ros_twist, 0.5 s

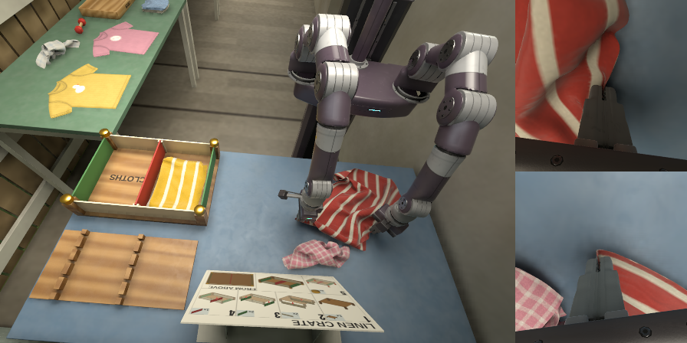R 496 -111 852, -1 0 -100, -99 -12 1, 2. L 473 169 823, -3 -4 -100, 68 73 -5, 2. Base. Camera 864 -254 1644, -55 -5 -83, -18 98 6

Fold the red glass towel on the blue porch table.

right_twist: {linear: {x: 0.004, y: -0.006, z: 0.111}, angular: {x: 0.00, y: 0.00, z: 0.02}}
right_gripper: {position: 0.000}
left_twist: {linear: {x: -0.009, y: 0.010, z: 0.130}, angular: {x: 0.05, y: -0.06, z: -0.08}}
left_gripper: {position: 0.000}
cmd_vel: {linear: {x: 0.000, y: 0.000}, angular: {z: 0.000}}
